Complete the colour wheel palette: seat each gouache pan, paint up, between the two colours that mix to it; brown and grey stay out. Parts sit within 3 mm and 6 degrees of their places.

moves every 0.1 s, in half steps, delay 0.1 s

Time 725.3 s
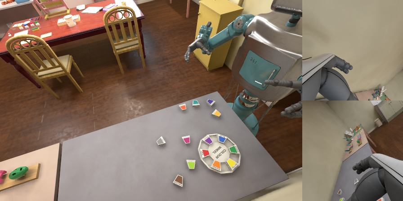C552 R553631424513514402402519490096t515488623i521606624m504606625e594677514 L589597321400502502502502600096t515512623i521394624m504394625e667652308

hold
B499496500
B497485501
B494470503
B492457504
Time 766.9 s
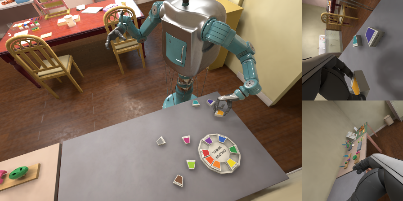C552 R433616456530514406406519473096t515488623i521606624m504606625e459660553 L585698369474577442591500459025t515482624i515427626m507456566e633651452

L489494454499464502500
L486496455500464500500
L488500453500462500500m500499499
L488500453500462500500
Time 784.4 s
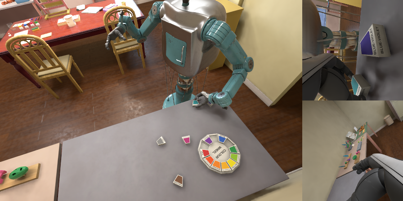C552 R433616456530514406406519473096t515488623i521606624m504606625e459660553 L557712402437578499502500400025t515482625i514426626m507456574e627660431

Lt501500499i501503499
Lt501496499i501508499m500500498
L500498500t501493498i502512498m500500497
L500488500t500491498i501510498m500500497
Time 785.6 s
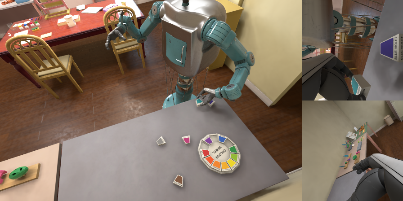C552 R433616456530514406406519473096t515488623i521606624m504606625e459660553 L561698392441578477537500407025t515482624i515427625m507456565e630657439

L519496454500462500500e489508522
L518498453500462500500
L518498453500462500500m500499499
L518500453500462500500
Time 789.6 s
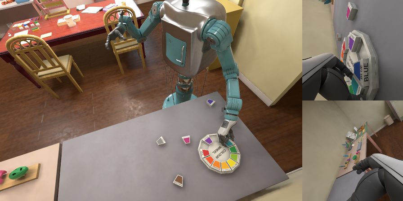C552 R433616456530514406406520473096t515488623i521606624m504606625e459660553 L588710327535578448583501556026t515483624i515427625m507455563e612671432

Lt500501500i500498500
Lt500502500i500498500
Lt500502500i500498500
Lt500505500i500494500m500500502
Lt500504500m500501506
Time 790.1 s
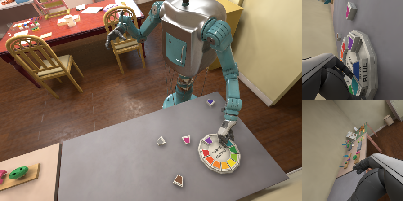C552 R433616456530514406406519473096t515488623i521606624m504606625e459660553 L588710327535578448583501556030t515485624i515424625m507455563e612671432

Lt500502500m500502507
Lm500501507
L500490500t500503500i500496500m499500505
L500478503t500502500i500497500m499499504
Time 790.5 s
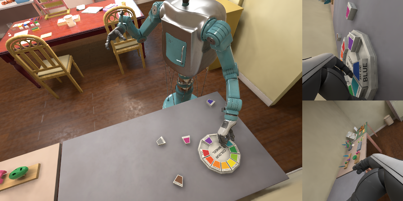C552 R433616456530514406406519473096t515488623i521606624m504606625e459660553 L588710327535578448583501556035t515488624i515419625m507457571e612671432

L501464506506508505500t500502500i500497500
L500456513514516508500
L500458523517524510500
L498466533522528511500t500501500
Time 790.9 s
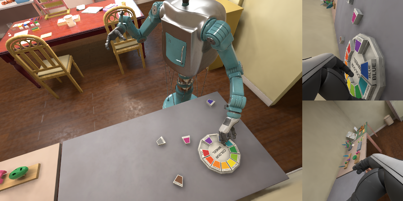C552 R433616456530514406406519473096t515488623i521606624m504606625e459660553 L587702329528582450587501549039t515490624i515416625m506456574e622664429

L496474542523528510500
L494484548524528508500e539462494
L494492551526528509500
L494494551524530508500
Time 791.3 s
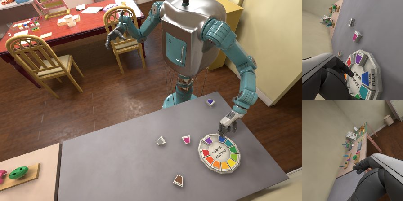C552 R433616456530514406406519473096t515488623i521606624m504606625e459660553 L586697339512591461595500530040t515491624i515416625m506456574e632655427

L494498551525530506500
L493498550526528505500
L493500550526528502500
L493500550527528500500
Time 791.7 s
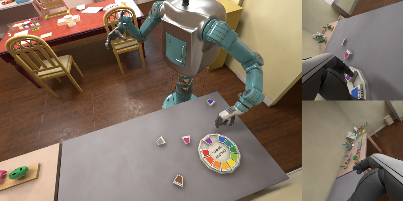C552 R433616456530514406406520473096t515488623i521606624m504606625e459660553 L584697351501597477600501509040t515491624i515416625m506456574e636650425

L493500550526528499500
L491500548526528499500
L490500550527528498500
L490500550526528495500
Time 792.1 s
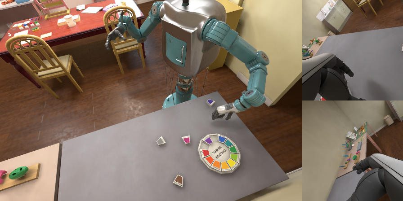C552 R433616456530514406406519473096t515488623i521606624m504606625e459660553 L582697362499600496599501487040t515491624i515416625m506456574e638646419

L490500550525528494500
L490500550525528494500
L490502550524528491500
L490502550524528491500
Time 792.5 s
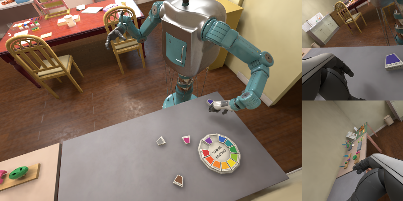C552 R433616456530514406406519473096t515488623i521606624m504606625e459660553 L580697374505599515594500467040t515491624i515416625m506456574e638643413

L487502550523528490500
L487504550522528487500
L487506550522528487500
L487510550522528487500
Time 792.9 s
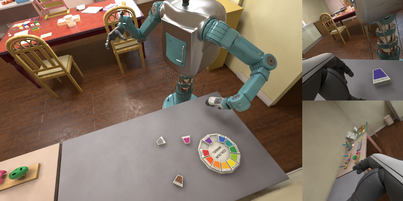C552 R433616456530514406406519473096t515488623i521606624m504606625e459660553 L578698386519594529585499447040t515491624i515416625m506456574e636641404

L488514546521528486500
L490518537519526484500
L492518527514522488500
L495516516509514492500
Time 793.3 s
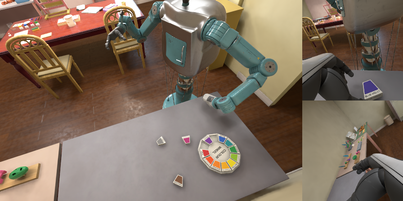C552 R433616456530514406406520473096t515488623i521606624m504606625e459660553 L576701395535586537572500431040t515491624i515416625m506456574e630641395

L498510509504506495500
L499502502501502498500
L501500498
hold
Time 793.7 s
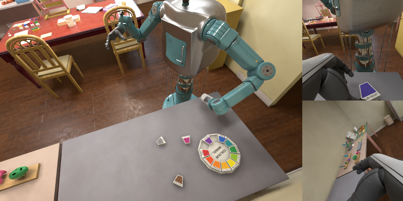C552 R433616456530514406406519473096t515488623i521606624m504606625e459660553 L576702397540584537569500427040t515491624i515416625m506456574e628642393

L502502501
L504510505
L510520510
L516530512
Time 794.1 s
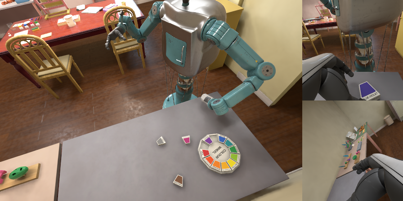C552 R433616456530514406406519473096t515488623i521606624m504606625e459660553 L577704397540584537569500428040t515491624i515416625m506456574e629643395

L518534516
L515530514
L511522508t500497500i500502500
L506514505t500492500i500508500
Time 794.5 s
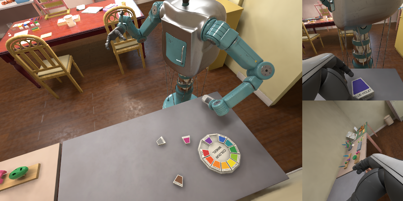C552 R433616456530514406406519473096t515488623i521606624m504606625e459660553 L580710400540584537569500428040t515491624i515416625m506456574e630644397

L502506504t500488500i500512500
Lt500489500i500512500
L500500500t500490500i500511500
Lt501501500i501503500
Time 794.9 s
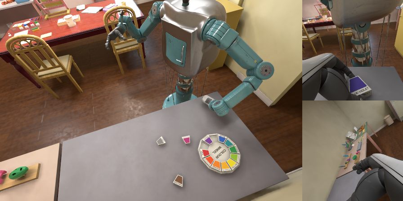C552 R433616456530514406406519473096t515488623i521606624m504606625e459660553 L581711401539584537569500428025t515481625i514425626m506456574e630644398

Lt501497499i502506498m500500499
L500500500t501493498i502510497m500500497
L500490500t501490498
L500476500502498501500t500488498i500510498m500500497
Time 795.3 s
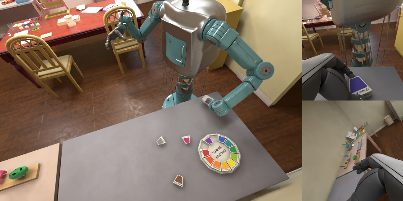C552 R433616456530514406406519473096t515488623i521606624m504606625e459660553 L581711401540584537569500428025t515482624i516427625m506456571e630644398

L499460494502490501500m500500497
L500452487500478500500i501510499m501500497
L500454480500468500500t501489499m501500497
L499464474501464498500
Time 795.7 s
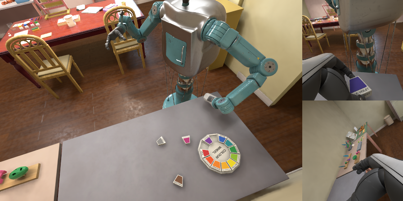C552 R433616456530514406406519473096t515488623i521606624m504606625e459660553 L580701399533584543579500439025t515482624i515427625m507456568e635640401

L498476466501462498500m500500497
L498484463500462500500
L497490460500462500500m500500497
L497496460500462500500
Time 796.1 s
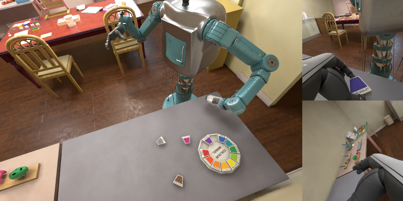C552 R433616456530514406406519473096t515488623i521606624m504606625e459660553 L579697391520584551593500463025t515481624i515427626m507456565e637640405

L497500460500462500500
L499500462500462500500t502490498m500499499
L499500462500462500500
L497500460500462500500
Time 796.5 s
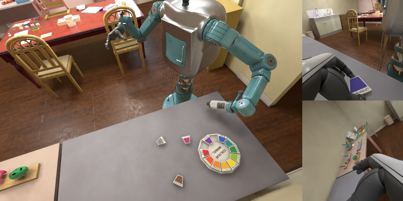C552 R433616456530514406406519473096t515488623i521606624m504606625e459660553 L578697383504584555600500492025t516481624i515427626m507455563e637642409

L496500462500464500500
L498500463500464500500
L498500463498462499500
L499500462498462499500
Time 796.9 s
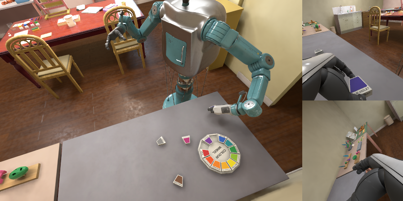C552 R433616456530514406406519473096t515488623i521606624m504606625e459660553 L577697374489584554598500520025t516481624i515427626m507455563e637644412

L498500463500462500500
L496500462500462500500
L496500462500462500500
L498500463500462500500e502504517
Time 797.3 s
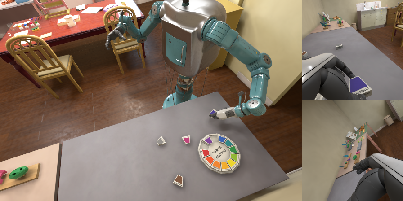C552 R433616456530514406406519473096t515488623i521606624m504606625e459660553 L576697366474583549588500547025t516481624i515427626m507455563e637646416

L496500465498462499500e504502518
L496500465498462499500
L498500463500462500500
L498500463500462500500
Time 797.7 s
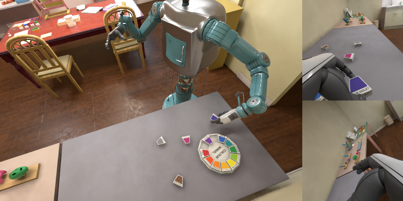C552 R433616456530514406406519473096t515488623i521606624m504606625e459660553 L575697357462584540572499570025t516481624i515427626m507455563e637647419

L496500465500462500500
L496500465500462500500
L496500465497462500500
L495502466498462499500
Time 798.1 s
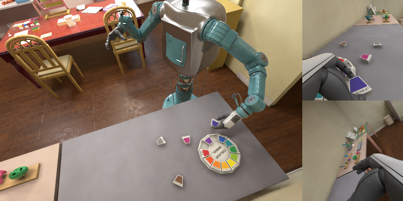C552 R433616456530514406406519473096t515488623i521606624m504606625e459660553 L574697349452584527549500587025t516481624i515427626m507455563e636649422

L494502465500462500500
L495502464500462500500
L495506464500460500500
L495510466500460500500
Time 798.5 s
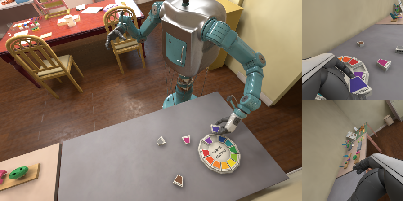C552 R433616456530514406406519473096t515488623i521606624m504606625e459660553 L573698341447584512522499598025t516481624i515427626m507455563e635651423

L494514471500462500500
L496518475500464500500
L498520483500470500500
L499518492498480499500
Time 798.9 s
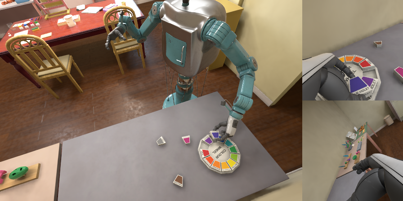C552 R433616456530514406406520473096t515488623i521606624m504606625e459660553 L572702335445584498496499600025t516481624i515427626m507455563e627660426

L501510496498490499500
hold
L500500500
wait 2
L502506501
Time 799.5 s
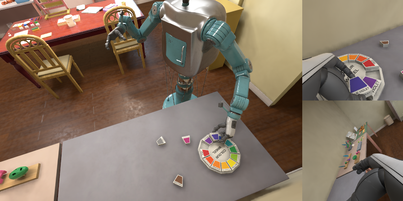C552 R433616456530514406406519473096t515488623i521606624m504606625e459660553 L572703334446584495492500600025t516481624i515427626m507455563e625662427

L503512502
L503516502
L502518501
L500518500
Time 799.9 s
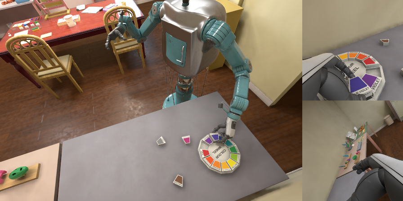C552 R433616456530514406406519473096t515488623i521606624m504606625e459660553 L572706335446584496492500600025t516481624i515427626m507455563e625662428

L500516500
L500514500
L500512500t500493499i501508499
L500508500t500497500i500503500
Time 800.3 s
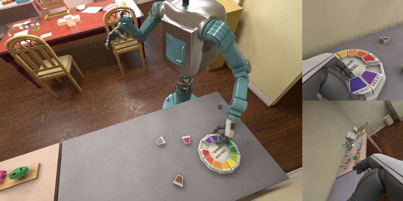C552 R433616456530514406406519473096t515488623i521606624m504606625e459660553 L572709335446584495492500600025t516482624i515427626m507455563e624663428

L500506500t500501500i500499500
Lt500501500i500499500
Lt500502500i500498500
Lt500502500i500497500
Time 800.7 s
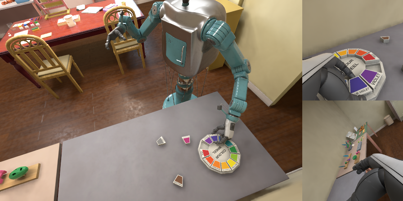C552 R433616456530514406406519473096t515488623i521606624m504606625e459660553 L572710335446584495492500600028t516484624i516426626m507455563e624663428

Lt500505500i500492500m500501502
Li500491500m500501505
Lt500502500i499492500m500502507
L500500500t500501500i499495499m500501507
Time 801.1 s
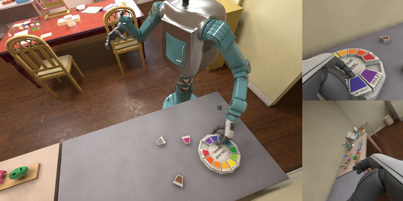C552 R433616456530514406406519473096t515488623i521606624m504606625e459660553 L572710335446584495492500600035t515488624i516418626m507457568e624663428

L500490500t500503500i499493499m499500506
L497478500502500501500
L482466501500500507500i500499500
L462458501499498512500i500503501m500500501
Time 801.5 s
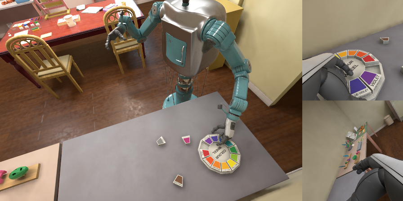C552 R433616456530514406406519473096t515488623i521606624m504606625e459660553 L570706335444583496492500600041t515490624i515412625m506457573e624663428

L432462501500494517500
L406474502499494522500
L396496505497494520500i500501500
L401516506497494520500
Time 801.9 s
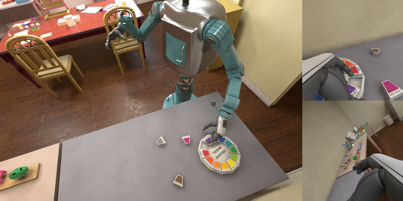C552 R433616456530514406406520473096t515488623i521606624m504606625e459660553 L552700335433574492488499599040t516491624i515415626m506457574e613670429

L423524502498494516500
L452522501499496512500e468514503
L479512502e493502500
hold
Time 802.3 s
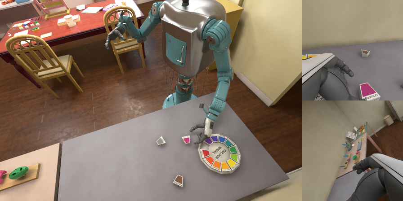C552 R433616456530514406406519473096t515488623i521606624m504606625e459660553 L540704336427568489485499599039t515491624i515416626m506457574e605674430

L500502500
hold
hold
L491508498
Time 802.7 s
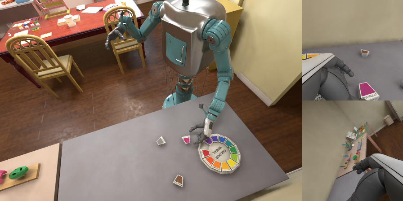C552 R433616456530514406406520473096t515488623i521606624m504606625e459660553 L540704336427568489485499599039t515491624i515416626m506457574e604674430

L482516497e493502492
L474524495498500499500e492502487
L470528493e484506488
L474524495e479508494
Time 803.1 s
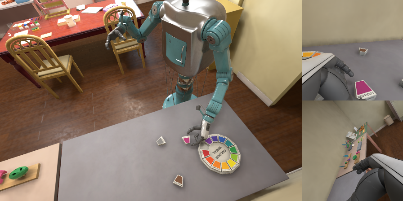C552 R433616456530514406406520473096t515488623i521606624m504606625e459660553 L535709334428568489485500599039t515491624i515416626m506457574e602675427

L480516497t500498500i500502500e482506497
L488510499t500492500i500508500e488504499
L496506499t500488500i500511500e494502501
L498504499t500489500i500512500e497500500
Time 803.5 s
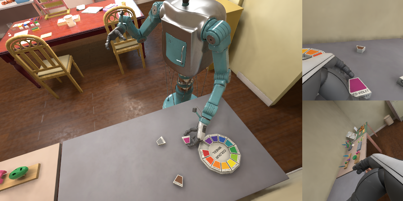C552 R433616456530514406406519473096t515488623i521606624m504606625e459660553 L532712334428568489485500599029t515484624i515423626m506457574e599676427

Lt500490500i500511500
Lt500501500i500503500
Lt500497499i501506498m500500499
L499498502t500493498i501510497m500500497
L499488502500498500500t500490498i501510498e511498498
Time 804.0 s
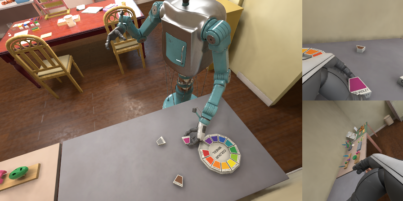C552 R433616456530514406406519473096t515488623i521606624m504606625e459660553 L532712334428568489485500599026t515483624i515427625m506457573e599676427

L502474501499496502500t501488498i501510498m500500497e518494496
L504460501499490502500m500500497e505498506
L508452499500480500500m500500497e487506518
L515454496500470500500m500500497e474510525
